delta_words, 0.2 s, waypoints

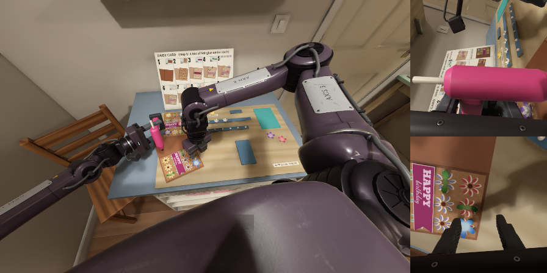R -31 546 292, -1 100 0, 77 0 64, 52. L -190 455 363, 72 11 69, 4 98 -20, 48. Base. Head -23 55. Camera 598, 0 82 57, 100 0 0

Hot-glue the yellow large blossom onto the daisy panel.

R right 14 up 4 away 51 cw 4 L right 29 away 28 cw 6 close 1 B500500500
